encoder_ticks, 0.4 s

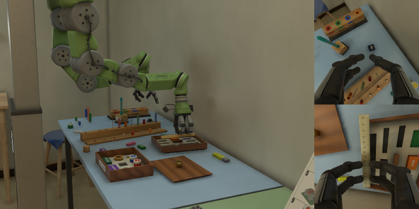R joints -14 8 50 30 23 -113 -32, 553 -140 75, -2 -26 -97, 11 96 -26, 12, tips 18 -15 131, 18 13 131, -18 13 131, -18 -15 131. L joints -3 -4 32 88 107 129 -85, 522 286 169, 20 42 -89, 85 -52 -6, 10, tips 18 13 147, 18 -13 147, -18 -23 146, -18 74 147. Torso joints 767. Base. Camera -187 -1583 572, 38 90 -21, 92 -39 1
1885,2138,2616,2390,2310,763,1683,12,18,-15,131,18,13,131,-18,13,131,-18,-15,131,2018,2001,2408,3054,3269,3519,1082,10,18,13,147,18,-13,147,-18,-23,146,-18,74,147,767,0,0,2048

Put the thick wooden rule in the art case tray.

1885,2129,2624,2395,2311,759,1685,0,18,-10,127,18,2,125,-18,2,124,-18,-4,126,2017,1996,2412,3059,3267,3522,1080,10,18,13,147,18,-14,147,-18,-23,146,-18,74,147,767,33,5,2049
